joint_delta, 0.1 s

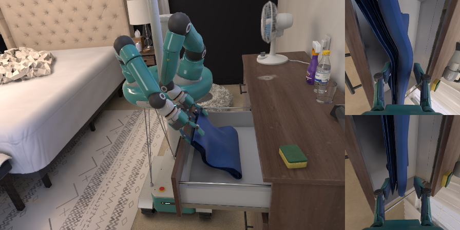R joints -28 72 80 42 25 -10, 496 224 846, 0 63 -78, 0 78 63, 55. L joints -18 54 137 -79 57 103, 321 230 841, 0 64 -77, 0 77 64, 55. Torso joints 583. Camera 1422 364 1480, -85 -21 -48, -18 98 -12

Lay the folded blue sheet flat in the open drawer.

R500501498499501501525 L499500501501501500490
